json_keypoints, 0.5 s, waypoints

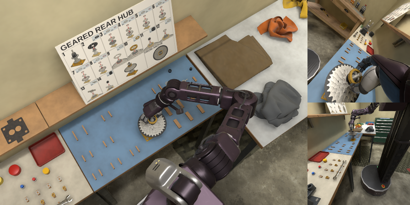R 390 -209 952, 0 0 -100, 32 95 0, 37, tips 13 15 104, 20 64 105, 5 64 105, -8 35 47, -18 35 43. Base. Camera 14 114 2256, 30 -26 -92, -67 -74 -1
{"arm": {"points": [390.5, -209.4, 1072.4, 381.2, -236.0, 952.3, 399.2, -182.2, 952.4], "thumb": [12.7, 14.8, 104.4], "index": [19.7, 64.3, 105.1], "middle": [5.2, 64.0, 105.3], "ring": [-8.1, 35.4, 46.9], "little": [-18.5, 34.8, 42.6]}, "base": [0.0, 0.0, 0.000]}

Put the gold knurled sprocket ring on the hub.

{"arm": {"points": [389.6, -210.2, 1064.2, 383.3, -229.1, 944.0, 396.7, -189.0, 944.4], "thumb": [13.6, 26.8, 102.4], "index": [19.0, 57.7, 104.3], "middle": [5.2, 58.5, 104.1], "ring": [-8.2, 35.5, 46.8], "little": [-18.2, 34.8, 42.5]}}
